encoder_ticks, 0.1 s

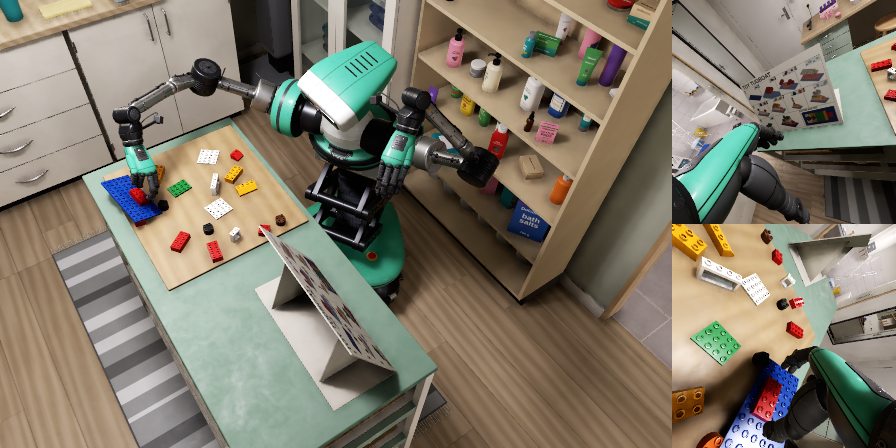R joints -16 119 43 66 134 -75 -81, 617 -439 92, 27 -25 -93, 35 92 -14, 80, tips 14 -1 124, 23 94 125, 7 95 125, -10 40 66, -21 39 59. L joints 156 61 -71 103 99 -115 44, 426 281 281, 1 0 -100, -100 0 -1, 96, tips 15 12 123, 21 -106 124, 4 -106 125, -13 -107 122, -28 -104 102. Torso joints 74. Base. Camera 1468 599 1412, -57 -26 -78, -43 90 1
1867,3400,2536,2804,3576,1193,1132,80,14,-1,124,23,94,125,7,95,125,-10,40,66,-21,39,59,3826,2739,1245,3219,3174,743,2548,96,15,12,123,21,-106,124,4,-106,125,-13,-107,122,-28,-104,102,74,0,0,2048

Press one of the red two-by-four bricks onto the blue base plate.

1843,3395,2535,2797,3580,1209,1111,75,15,3,125,23,92,125,7,94,125,-10,40,65,-21,39,59,3825,2738,1245,3218,3174,743,2548,96,15,12,123,21,-106,124,4,-106,125,-13,-107,122,-28,-104,102,74,0,0,2048
